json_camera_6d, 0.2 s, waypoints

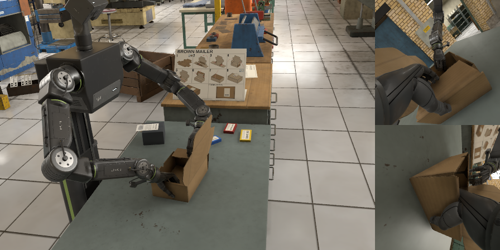R -54 274 1472, 58 81 6, 37 -32 87, 4, tips 13 29 104, 21 45 105, 2 45 105, -10 44 102, -23 43 91. L 21 128 1641, -8 100 6, 33 -3 94, 59, tips 13 -3 104, 17 -74 105, 3 -74 105, -10 -75 102, -23 -76 91. Base. Camera 900, -6 -90 -43
{"right": {"position": [-0.054, 0.274, 1.472], "rotation": [-0.728, 0.484, 0.486, 0.367, -0.323, 0.872], "gripper": 0.004, "thumb": [0.013, 0.029, 0.104], "index": [0.021, 0.045, 0.105], "middle": [0.002, 0.045, 0.105], "ring": [-0.010, 0.044, 0.102], "little": [-0.023, 0.043, 0.091]}, "left": {"position": [0.021, 0.128, 1.641], "rotation": [-0.940, -0.090, 0.330, 0.334, -0.027, 0.942], "gripper": 0.059, "thumb": [0.013, -0.003, 0.104], "index": [0.017, -0.074, 0.105], "middle": [0.003, -0.074, 0.105], "ring": [-0.010, -0.075, 0.102], "little": [-0.023, -0.076, 0.091]}, "base": [0.000, 0.000, 0.000]}

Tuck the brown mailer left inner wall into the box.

{"right": {"position": [-0.053, 0.281, 1.473], "rotation": [-0.718, 0.498, 0.486, 0.369, -0.319, 0.873], "gripper": 0.000, "thumb": [0.016, 0.057, 0.091], "index": [0.017, 0.031, 0.099], "middle": [0.003, 0.038, 0.101], "ring": [-0.010, 0.041, 0.101], "little": [-0.023, 0.042, 0.091]}, "left": {"position": [0.020, 0.136, 1.632], "rotation": [-0.927, -0.102, 0.361, 0.374, -0.186, 0.908], "gripper": 0.055, "thumb": [0.012, -0.007, 0.104], "index": [0.017, -0.074, 0.105], "middle": [0.004, -0.074, 0.105], "ring": [-0.011, -0.075, 0.102], "little": [-0.023, -0.076, 0.092]}, "base": [0.000, 0.000, 0.000]}
